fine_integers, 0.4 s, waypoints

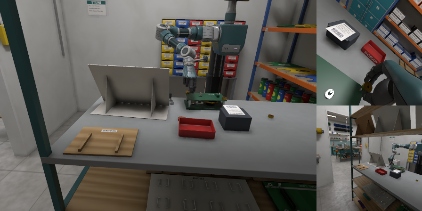R 513 -355 118, 1 0 -100, 100 -3 1, 19, tips 15 30 124, 24 62 125, 6 65 125, -10 43 56, -22 42 51. Base. Camera 1533 -607 455, -92 6 -39, 5 100 2
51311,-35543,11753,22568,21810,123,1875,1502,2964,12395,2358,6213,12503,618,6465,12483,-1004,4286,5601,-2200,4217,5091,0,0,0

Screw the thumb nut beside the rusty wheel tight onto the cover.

51401,-35583,10374,22594,21795,127,396,1699,5062,11692,2173,5217,12180,607,5397,12093,-1008,4243,5614,-2147,4177,5092,3,4,0
